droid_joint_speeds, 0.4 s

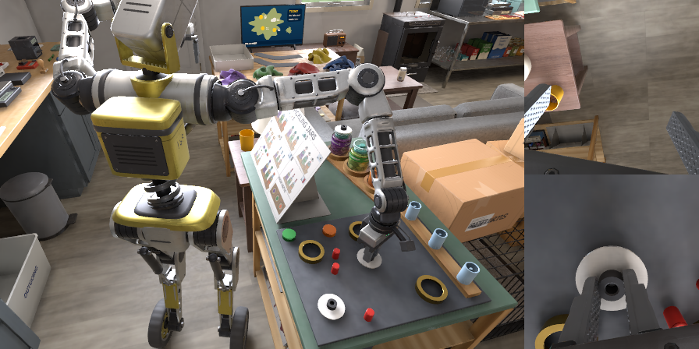R joints 133 74 93 94 79 45 -29, -98 -591 828, 0 0 -100, -71 71 0, 22. L joints 121 21 -104 78 -62 93 -125, 477 86 1156, 0 0 -100, 0 100 0, 110. Torso joints 442. Base. Camera -659 -343 1530, 78 8 -62, 11 -99 1

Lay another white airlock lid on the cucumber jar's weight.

[-0.03, -0.64, 0.16, 0.43, -0.15, -0.07, 0.33, 1.00, 0.00, 0.00, 0.00, 0.00, 0.00, 0.00, 0.00, 0.00, 0.000, 0.000, 0.000, 0.000]
